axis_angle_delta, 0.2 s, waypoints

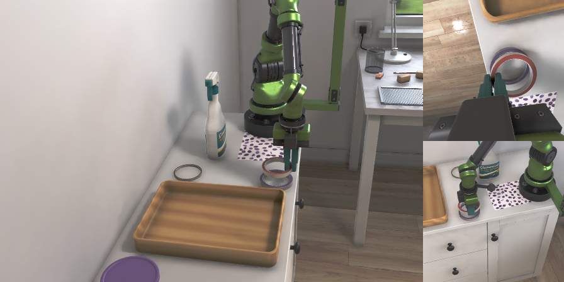R 339 101 858, 0 0 -100, 0 -100 0, 9. Camera 1457 169 1558, -85 -22 -48, -22 97 -6

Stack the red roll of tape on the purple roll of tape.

position: 0.0 0.3 -0.1; rotation: 0.67 -0.73 0.11 0.2; gripper: 0.0
